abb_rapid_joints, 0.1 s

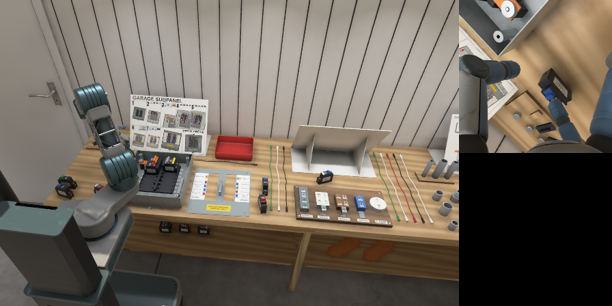R joints 23 -67 20 115 22 41 -64, 538 111 917, 22 -18 -96, -3 98 -20, 60, tips 0 -40 158, 124 0 138, 0 40 158, -123 0 139. Torso joints 597. Base. Camera -621 -589 1939, 76 9 -65, 13 -99 1
MoveAbsJ [22.7,-67.0,20.2,115.1,22.0,41.1,-64.0], vmax, fine, tool0;
g_MoveTo 60.3;
Set_thumb [0.0,-39.6,157.5];
Set_index [124.1,0.0,138.1];
Set_middle [0.0,39.7,157.5];
Set_ring [-123.2,0.0,139.0];
Set_torso [596.6];
Set_base [0.0,0.0,0.0];

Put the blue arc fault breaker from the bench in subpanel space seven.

MoveAbsJ [18.1,-64.7,24.8,109.6,22.8,42.1,-62.7], vmax, fine, tool0;
g_MoveTo 60.2;
Set_thumb [0.0,-39.1,157.6];
Set_middle [0.0,39.9,157.5];
Set_ring [-123.5,0.0,138.2];
